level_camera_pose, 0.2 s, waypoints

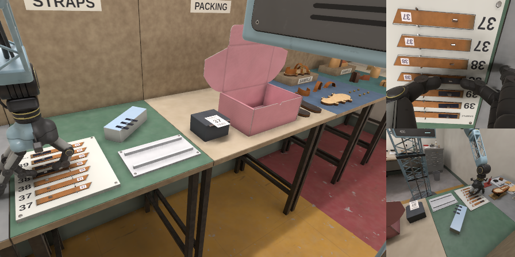R -411 476 552, 0 100 0, -83 0 -56, 38, tips 0 -31 158, 30 110 168, 0 30 160, -30 109 168. Base. Camera 496, 3 49 87, 100 -5 0
R397619388500600500417500444038t500500500i500500500m500500500r500500500 B500500500

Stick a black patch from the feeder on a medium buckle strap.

R397619388500600500416500445051t500493502i500515489m500507502r500515489
